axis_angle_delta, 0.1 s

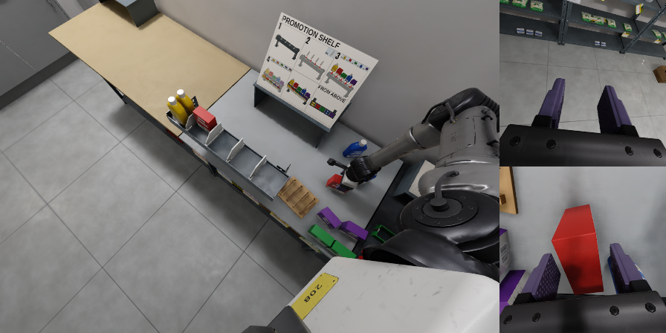R 136 -535 915, 1 0 -100, 43 -90 0, 66. L 130 758 1282, 6 88 -46, 99 1 13, 44. Base. Head -40 69. Camera 203 -36 1798, 28 -23 -93, -65 -76 0

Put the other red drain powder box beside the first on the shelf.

right position: 0.0 0.0 0.0; gripper: 2.6
base: 0.0 0.0 0.0
head: 0.1 0.0
